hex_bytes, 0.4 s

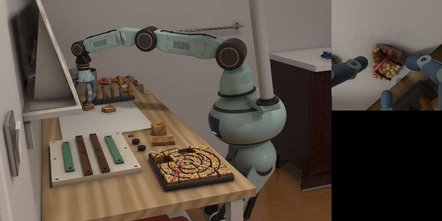R -416 508 2008, 0 100 0, -46 0 89, 59, tips 0 -38 147, 32 19 147, -32 19 147. Base. Camera 1418, -2 28 96, 100 6 0

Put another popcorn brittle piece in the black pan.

7F87FB9148058007D686D800800800800800800800800800800800800
